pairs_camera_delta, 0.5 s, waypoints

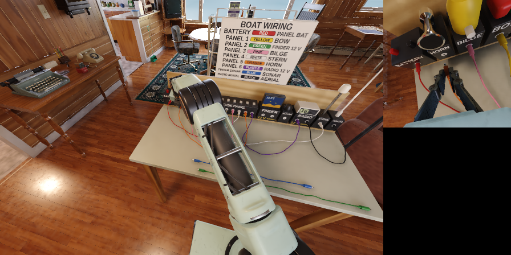R -71 -140 931, -2 23 97, 95 29 -5, 13. Base. Camera 637, 0 -70 -72

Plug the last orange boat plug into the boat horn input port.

position x=+10 y=-15 z=+14 grip=-5 | base forward=+0 left=+0 turn_left=+0.0
